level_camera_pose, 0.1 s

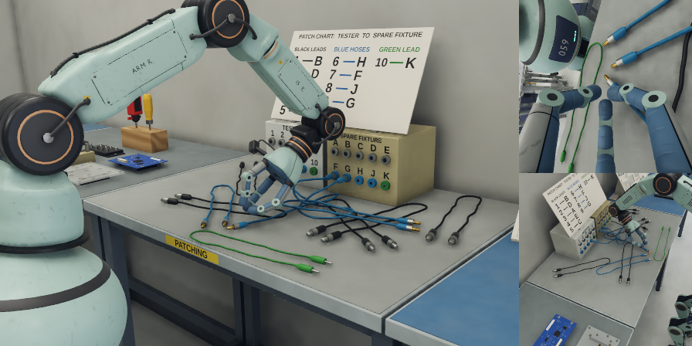R -39 369 1110, -68 62 -39, 54 78 31, 9, tips 0 -14 144, 9 6 143, -10 6 143. Base. Camera 415, -1 26 97, 100 4 0
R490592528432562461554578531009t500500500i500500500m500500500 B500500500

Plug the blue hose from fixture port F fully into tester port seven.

R488596526432562461554578531023t500495503i507504504m493504504
